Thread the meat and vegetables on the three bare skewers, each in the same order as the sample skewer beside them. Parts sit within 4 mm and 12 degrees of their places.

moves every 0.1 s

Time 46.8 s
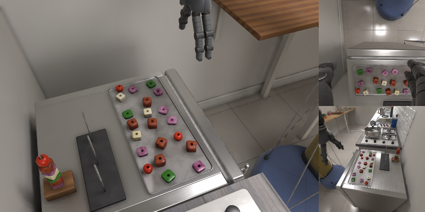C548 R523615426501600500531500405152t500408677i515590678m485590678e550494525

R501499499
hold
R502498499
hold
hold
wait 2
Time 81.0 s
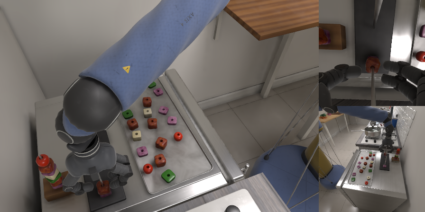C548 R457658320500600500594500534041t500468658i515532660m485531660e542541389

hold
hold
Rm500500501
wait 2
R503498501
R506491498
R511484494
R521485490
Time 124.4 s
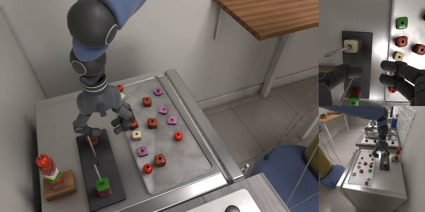C548 R460648357499600500594501535032t500471658i515526660m485527660e526525436

R546514495
R544515493500501499500
R540515493
R531512495500501499500
R522507496
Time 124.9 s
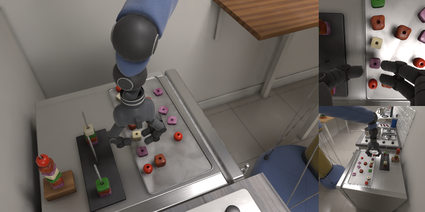C548 R480656354499600500594501533032t500471658i515526660m485527660e525528444

R512502498
hold
hold
hold
hold
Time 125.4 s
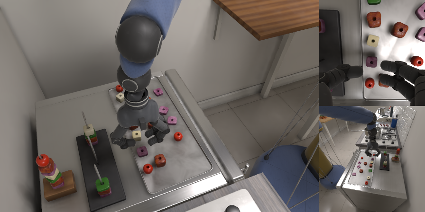C548 R482657353500600500594500533032t500471658i515526660m485527660e525529445

R501511499e500508493
R501522498e500514490
R501524498
R501520499
R502514500
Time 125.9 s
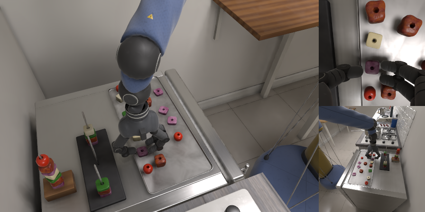C548 R482668353500600500594500533032t500471658i515526660m485527660e525534442

R502509500
hold
R501499500
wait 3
Rt500501501
R500499499
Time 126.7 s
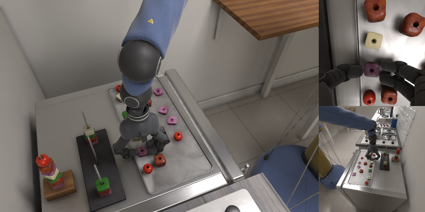C548 R482670353500600500594500533032t500472658i515526660m485527660e525536442

hold
hold
Rt500499501
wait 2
Rt500504500i500495500m500495500
hold
Rt500504500i500495500m500495500
Rt500503500i500495500m500495500
